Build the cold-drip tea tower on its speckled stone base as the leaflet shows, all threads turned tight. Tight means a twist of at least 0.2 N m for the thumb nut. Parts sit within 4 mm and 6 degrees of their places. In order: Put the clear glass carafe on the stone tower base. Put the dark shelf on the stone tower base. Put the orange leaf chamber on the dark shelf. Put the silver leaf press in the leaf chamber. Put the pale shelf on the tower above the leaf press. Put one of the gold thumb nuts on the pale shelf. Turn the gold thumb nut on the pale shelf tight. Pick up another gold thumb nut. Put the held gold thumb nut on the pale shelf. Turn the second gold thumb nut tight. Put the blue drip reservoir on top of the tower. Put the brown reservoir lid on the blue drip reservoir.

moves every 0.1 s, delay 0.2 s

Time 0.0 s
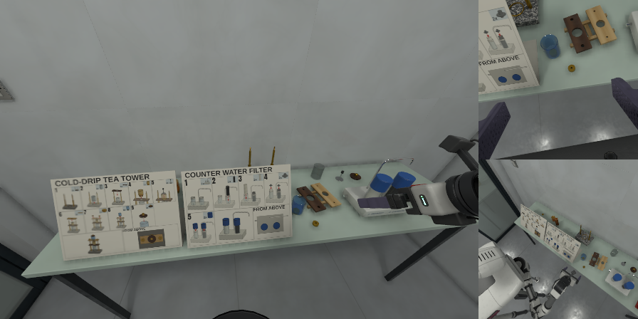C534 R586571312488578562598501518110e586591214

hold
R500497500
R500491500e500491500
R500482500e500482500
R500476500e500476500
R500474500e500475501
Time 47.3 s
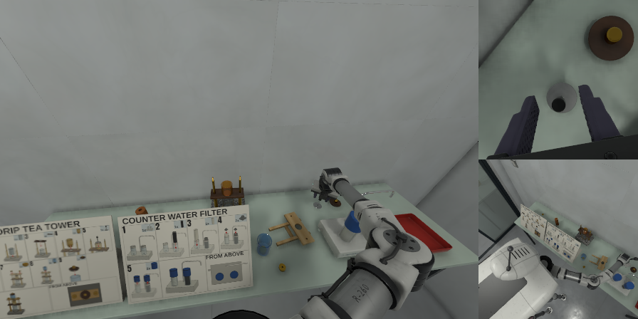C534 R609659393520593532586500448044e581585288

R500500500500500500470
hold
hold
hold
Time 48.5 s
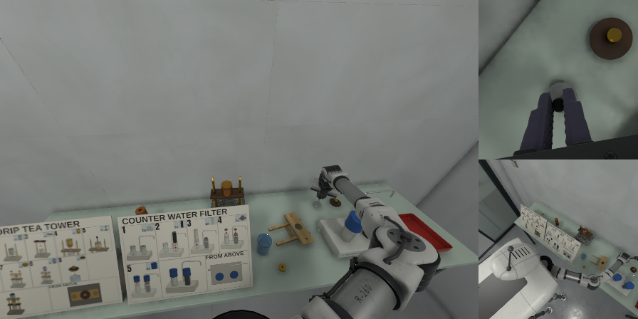C534 R606653393520593532586500448013e582580286

R457469497499495501500e502483493
R456471497500495501500e501483494
R455472497500495500500
R454473497499495500500
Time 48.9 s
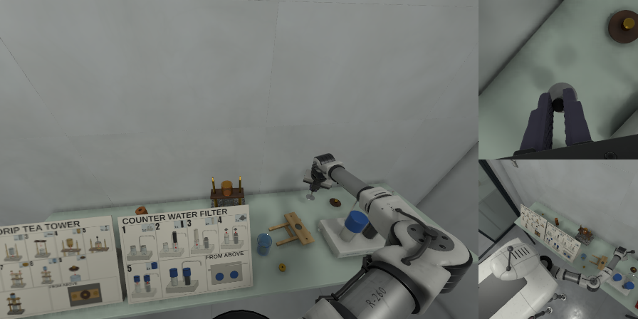C534 R590639391518593533589500454013e583571282

R453474496499495501500
R454474496500495501500
R454474496500495501500
R454474497500495501500
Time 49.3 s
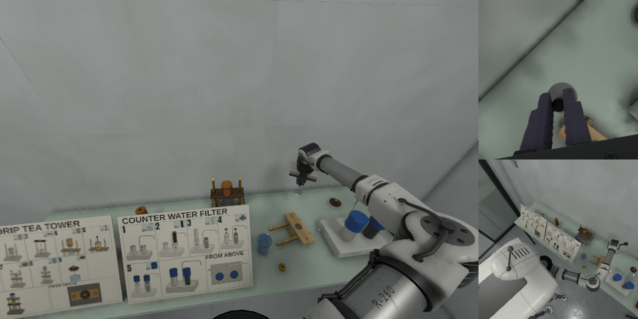C534 R570627390515593534592500460013e582562283

R454474497500495500500
R454474497500496500500
R454474496499496500500
R454474496499495501500
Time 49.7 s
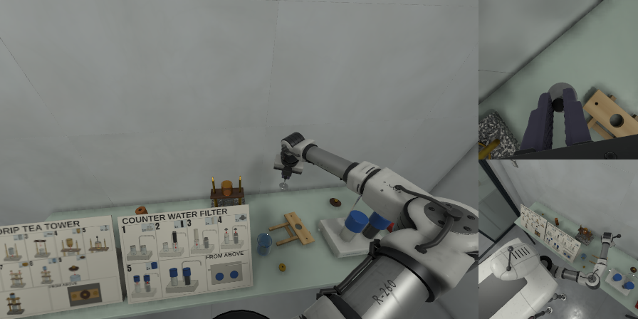C534 R550616388512593535594500467013e578555285

R454474496500495501500e488489513
R455474497500495500500e490499516
R454474497500495500500e488500518
R454474497500495500500e485495518
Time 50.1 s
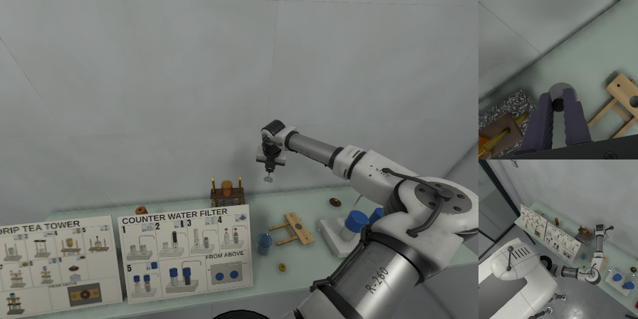C534 R530604387509593536596500473013e573551291

R454474497500496500500e484500521
R453477496500495501500e482501523
R452483496499494501500e480496521
R451494496500494500500e478495521
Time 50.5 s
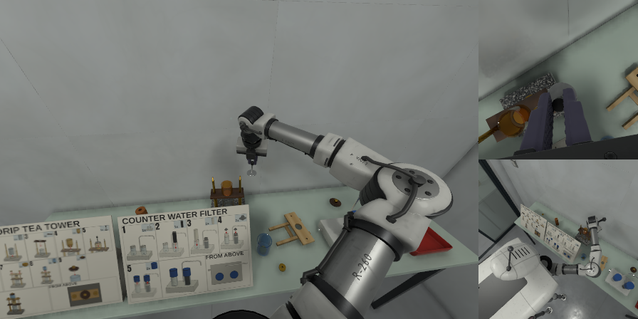C534 R511593385507593536598500480013e567550300

R453508496500495500500
R466525497
R481534499
R492531499
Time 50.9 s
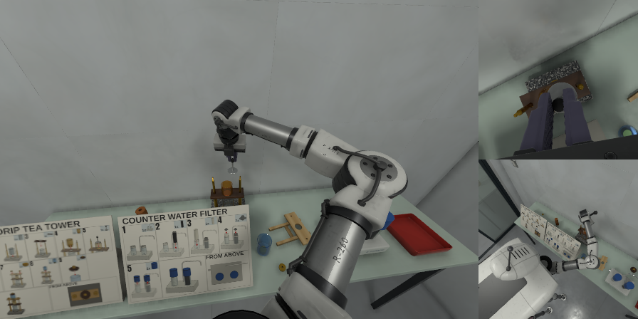C534 R491593383504593536599500488013e558550308

R497521499
R500511500
hold
hold
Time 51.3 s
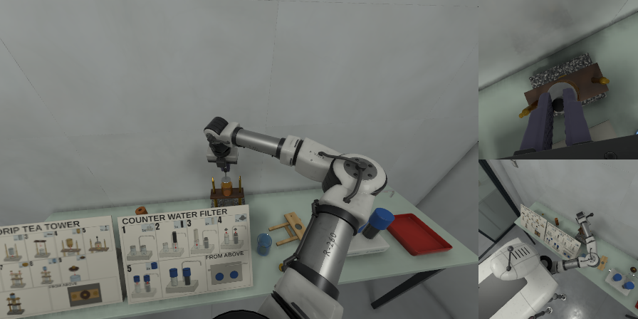C534 R487605383504593536599501488013e558554310

hold
R500506498
R500512497500500499500
R501513498
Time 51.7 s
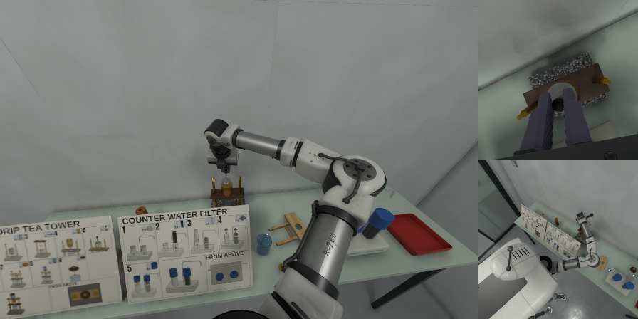C534 R487605383504593536599501488013e559555310

R500512499
R500515500
R500518500
R500519500
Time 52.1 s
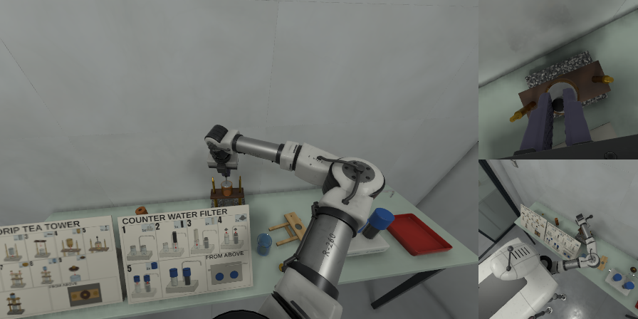C534 R488611382504593536599500488013e559557310

R500519500
R500518500
R500516499
R500510500
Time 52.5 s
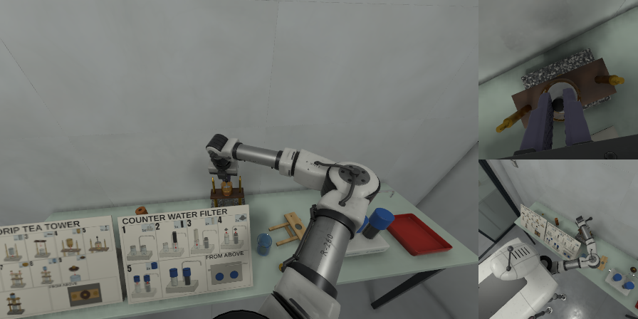C534 R488619383504593536599500488013e559561311

hold
R500502500
R500502500500500500500
hold
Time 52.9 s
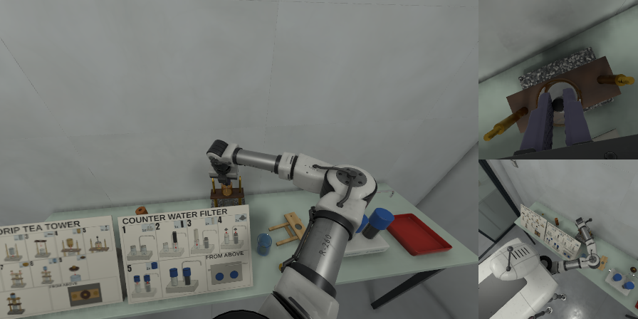C534 R488622383505593536599500488013e559562311

R500502500500500500510
R500502500499500500508
hold
hold
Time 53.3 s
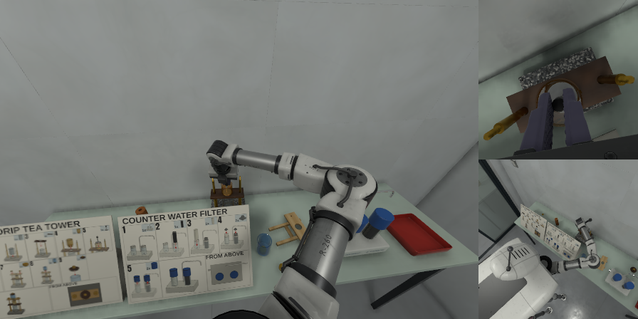C534 R488622383505593537599500488013e559562311

hold
hold
hold
hold
R501487500
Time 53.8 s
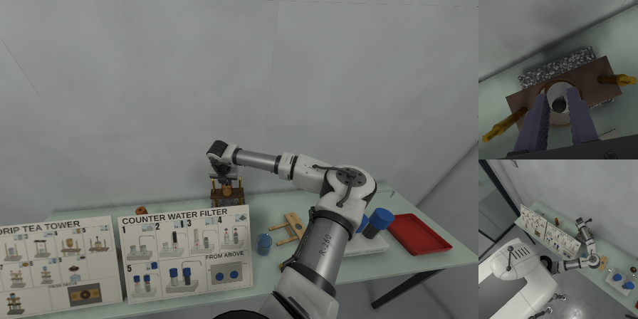C534 R488623383505593536599500488021e559562311

R503473500
R512463498
R522463494500499500540
R535474490496496500540
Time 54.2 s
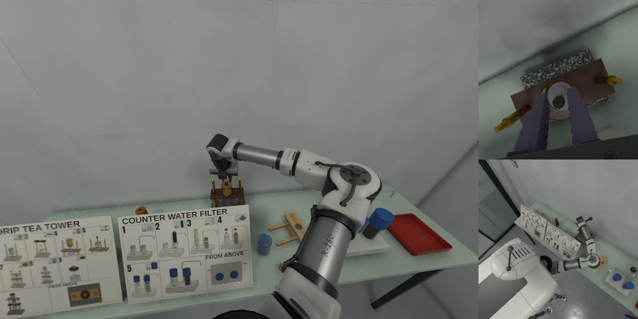C534 R490613382505593536599500488021e561557309

R545490488493492500540
R549504487492491499540
R548513486492491499539
R547518486492492499500
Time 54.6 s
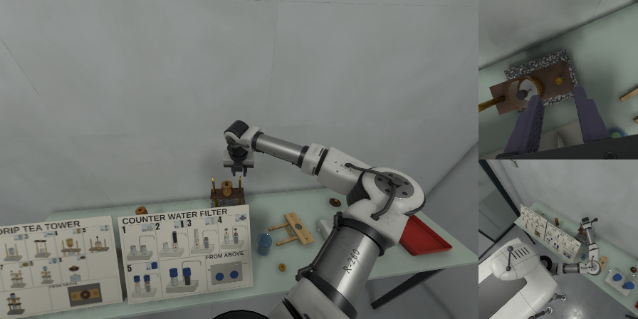C534 R507607377502596529600499498048e571557297

R547521487493493499500
R547521487494493499500
R547521487494493500500e516516477
R547521487494494500500e514518479
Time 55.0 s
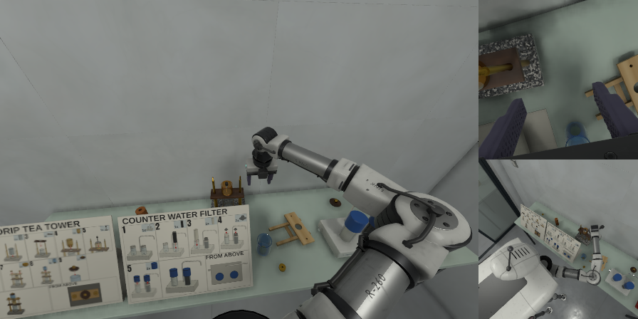C534 R527616371500598520600498510072e579562287

R546521487494494499500
R545523487493493499500
R544525487493492499500
R541529488493492499500
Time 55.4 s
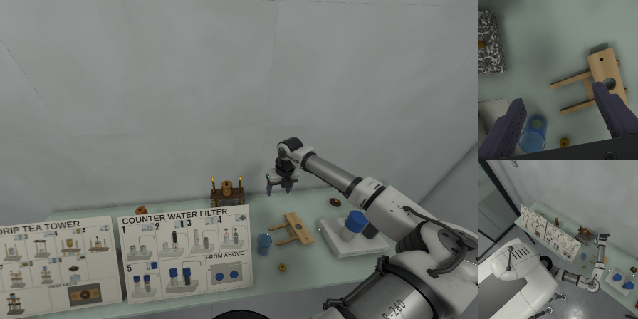C534 R547625366499599510598499520072e585569278

R538534489493492499500
R532539491495495499500
R527543493498498499500
R518544495
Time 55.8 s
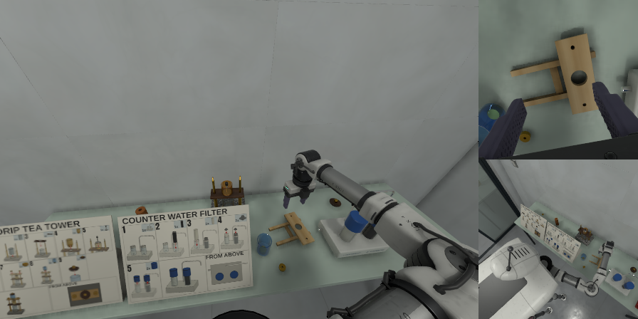C534 R563639361499600501595500530072e587575274

R511541497500500500500
R505532499
R501522500
R500510500
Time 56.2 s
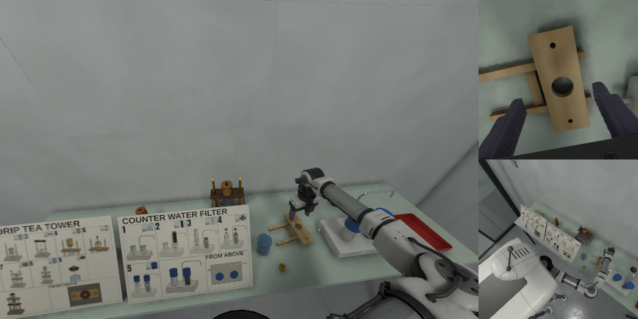C534 R569656360499600500595501530072e587584272

R500503500
hold
hold
R500508500
R500516500
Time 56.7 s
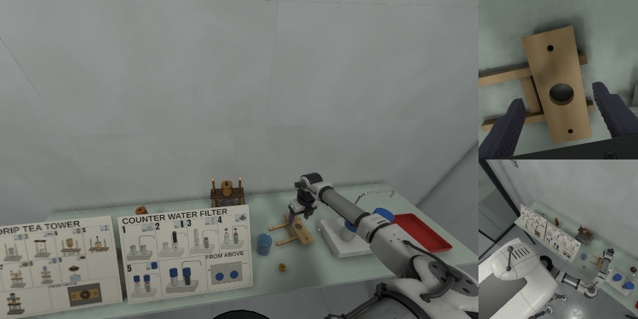C534 R569659360500600500595500530072e587585273

R501520501
R501520500
R501517500
R500512500
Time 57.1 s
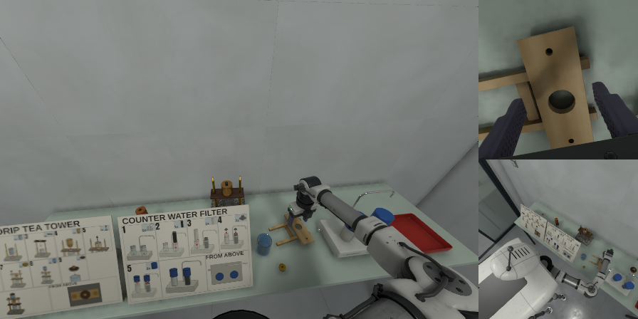C534 R570665360500600500595500530072e587589273

R500506500
hold
hold
R500499500500500500460
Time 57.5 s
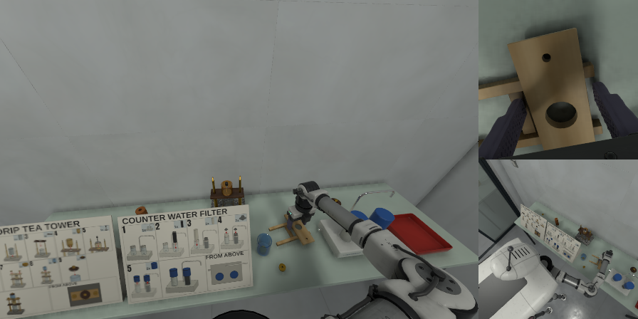C534 R570670360500600500595500530072e587590274

R500500500500500500460
R500500500500500500460
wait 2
R500500500500500500460
R500500500500500500490
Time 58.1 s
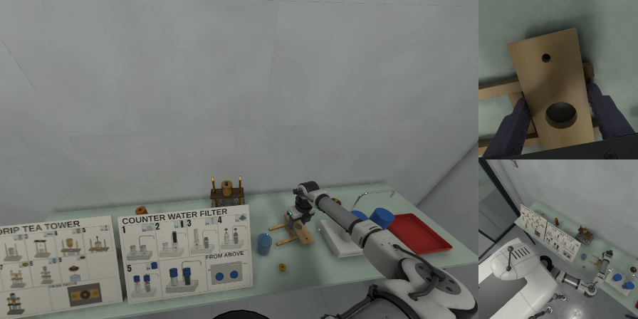C534 R570670360500600500595500530057e587590274

R500500500500500500490
R500500500500500500490
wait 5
R499487500
R498473501
R493460504e500484504
R487455508500502500500
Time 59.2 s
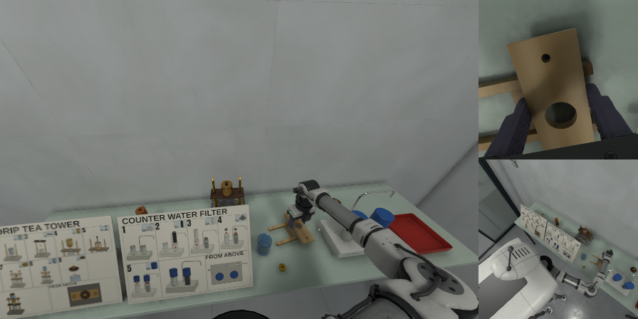C534 R569664360500600500595500530057e587587273

R481457511500510500500
R478463513499518500500
R474467516499523500500
R471468518500526500500
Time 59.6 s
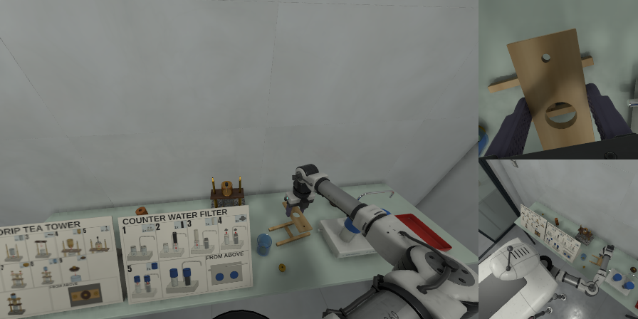C534 R562647364500600500599500517057e586580278

R467469519500527500500
R464471519500527500500
R462471518500526500500
R462471515500526499500
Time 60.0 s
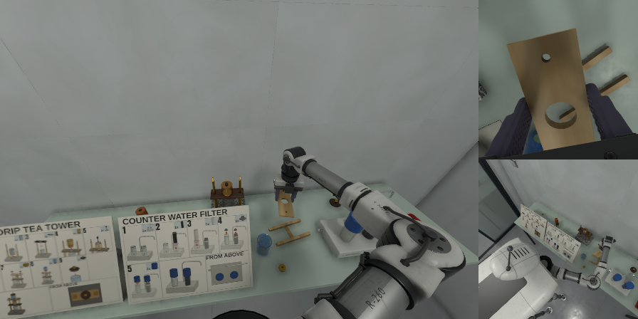C534 R548634372500600500597500478057e580573288

R461471511500527500500
R460471506501527500500
R460471502501527500500
R459471499500527500500
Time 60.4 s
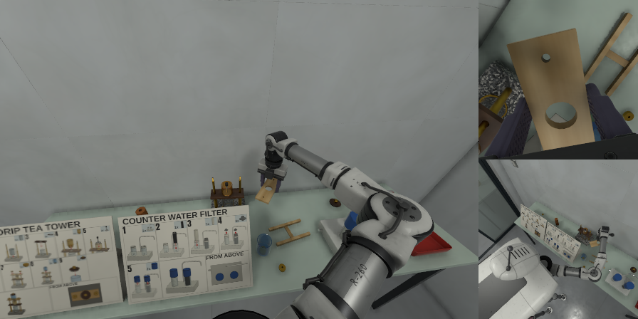C534 R531621377500600500581500442057e573565297

R459471495500527500500
R459471492500526500500
R461473490500526500500
R463477489500527501500
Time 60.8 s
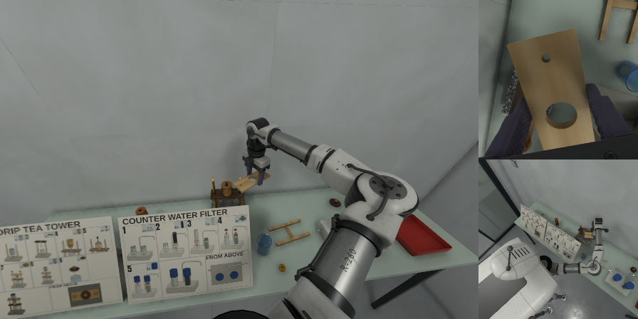C534 R513609375500600501553501415057e567556302

R467483489500527501500
R470490490500526500500
R473502491500518500500
R474513492500510500500
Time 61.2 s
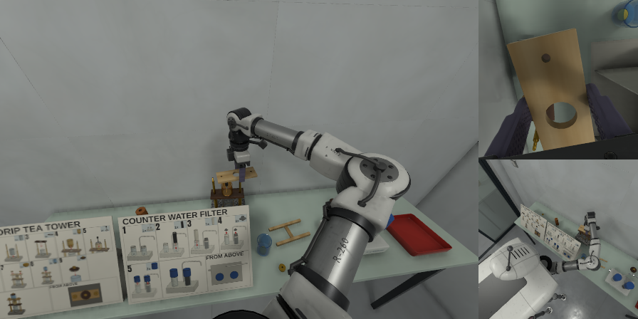C534 R499601371500600501516501401057e560548305

R484518495
R493517497
R499510499500500501500
hold
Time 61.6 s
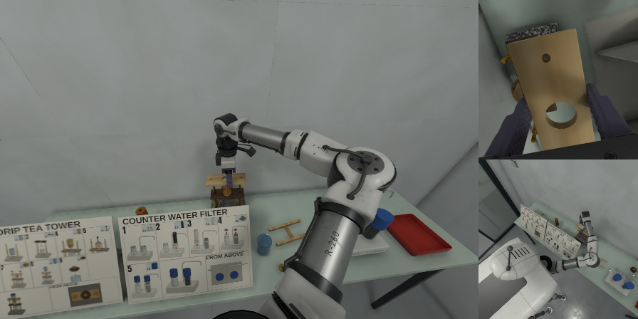C534 R492608368501600501507501400057e558549307

hold
R500500500
R500500502
R500502511
R499503521
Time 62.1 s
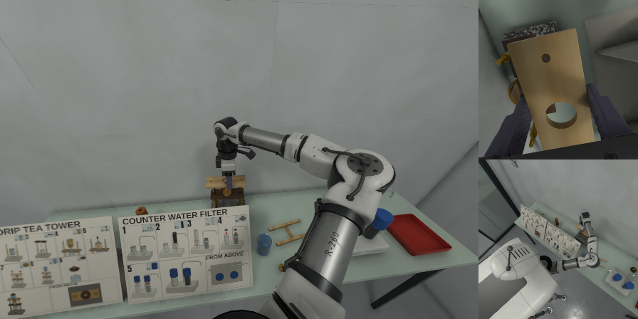C534 R492609368500600501507501400057e558550308

R498504527
R498504526
R499506519
R499508512
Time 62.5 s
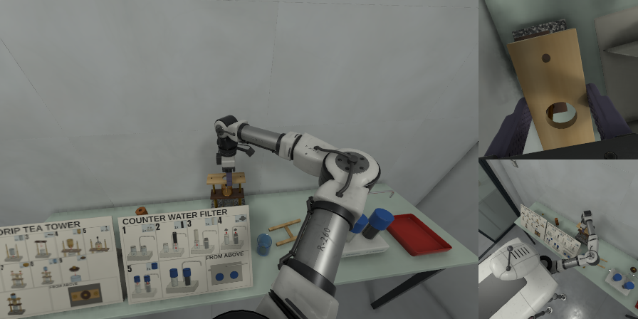C534 R491610377500600500507500400057e553552313

R500510506
R500510502
R500510501
R500510500
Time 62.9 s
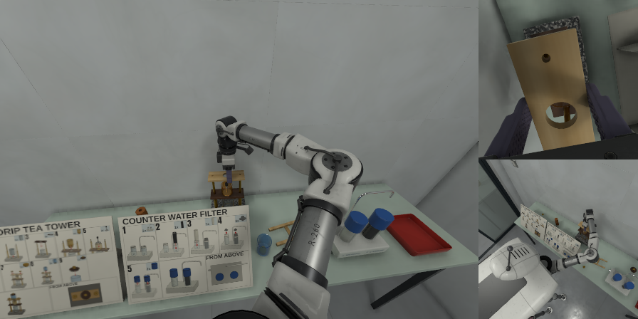C534 R491614382500600500507501400057e552555315

R499510500
R500509500
R500505500
hold
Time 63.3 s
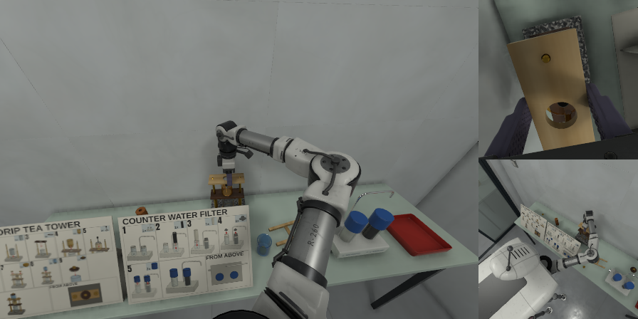C534 R491618382500600501507501400057e552556315

R500502500
hold
R500502500500500500513
hold
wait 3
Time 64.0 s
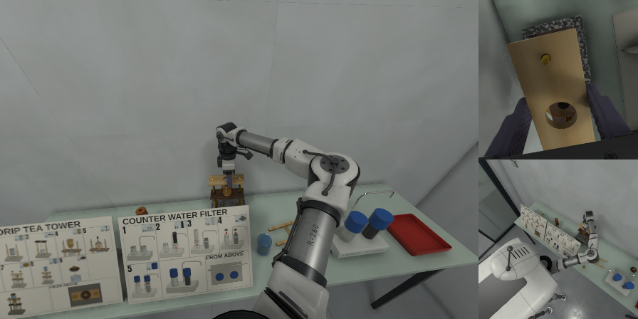C534 R491618382500600501507501400058e552557316

hold
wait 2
R501487499
R504474498500500500482
R513468493500498499500e507488489
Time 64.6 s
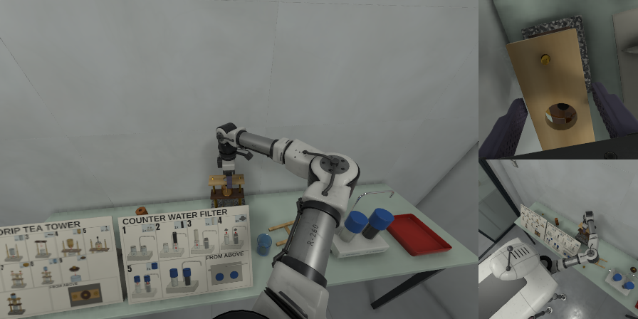C534 R491619382500600501507501400070e552556315

R521470489501493498500
R525481488503483496500
R525493489504475495500
R527503488505471494500
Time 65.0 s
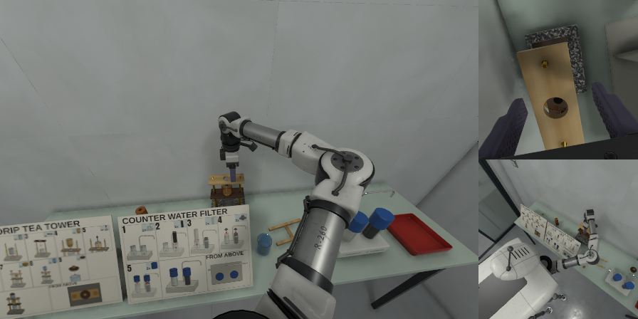C534 R497605379502600503515502401058e557550309

R530507486505470494500
R532511484505470494500
R533514482505470494500
R532516480506470494500
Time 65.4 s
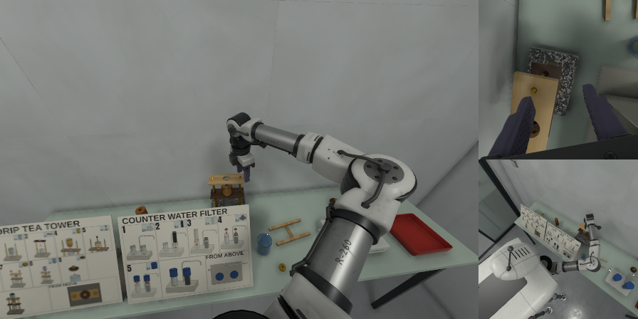C534 R509606373508599512555506417052e568551298

R531515479506470494500
R528515477505470494500
R525516474504470494500
R522517471500470495500
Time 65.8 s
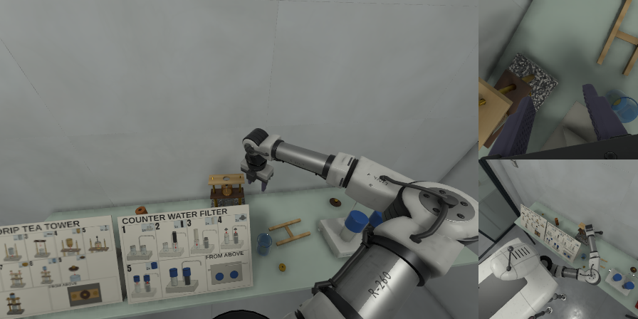C534 R523613364509596525586505449052e580555281

R521517468495470497500
R518517466492470497500
R516517464491470497500e511515469
R513517462491470497500
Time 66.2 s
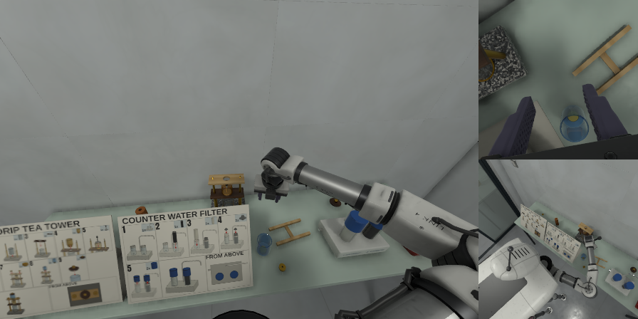C534 R532620351503597526600499492052e588561265

R512517461491470497500
R511519462491470497500
R509521464492471497500
R508523468492470497500
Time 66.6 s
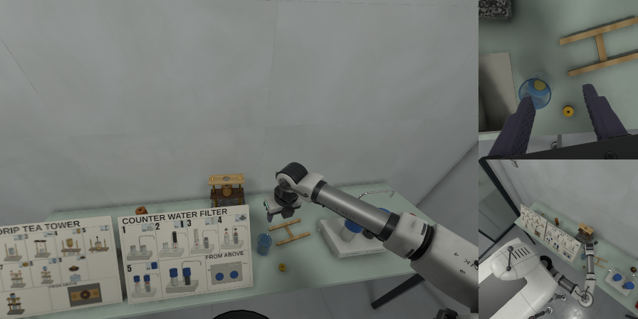C534 R538628335499599514593496536052e591566252

R508526472492471497500
R507533475494480498500
R506540478496490499500
R505543484498496500500
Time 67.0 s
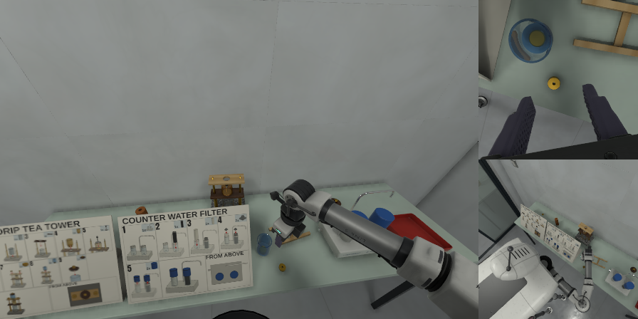C534 R542639322500600502570499571052e592570246

R503541490e502523493
R501532495e501521497
R500522498
R500511499
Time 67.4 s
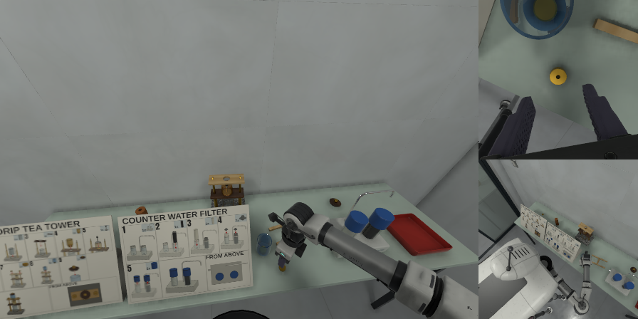C534 R543656316500600499566500575052e592579243

R500503500
hold
hold
R500508500
